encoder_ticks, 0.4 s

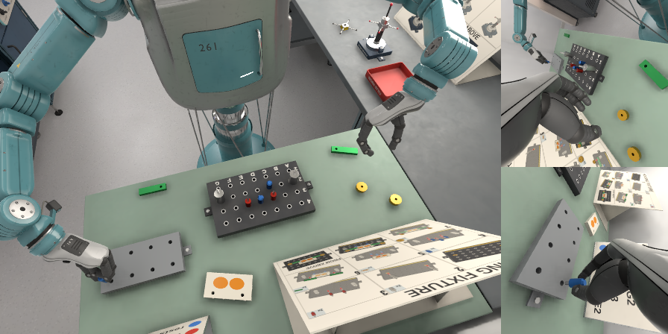R joints 47 59 -43 75 96 -51 -83, 569 -406 65, 40 -15 -91, 34 94 0, 3, tips 15 34 124, 16 59 125, 6 44 69. L joints 54 69 -47 109 98 -66 -78, 470 297 161, 42 6 -91, 15 98 13, 38, tips 15 -20 125, 23 -74 125, 6 -73 125. Torso joints 306. Base. Camera 759 -77 719, -50 9 -86, 25 97 -4
2578,2716,1561,2903,3144,1471,1098,3,15,34,124,16,59,125,6,44,69,2664,2835,1517,3288,3160,1298,1161,38,15,-20,125,23,-74,125,6,-73,125,306,0,0,2048

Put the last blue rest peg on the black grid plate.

2617,2777,1530,3082,3087,1466,1274,0,16,43,121,17,50,122,6,44,66,2664,2835,1517,3288,3161,1298,1161,39,15,-20,125,23,-74,125,6,-74,125,306,0,0,2048
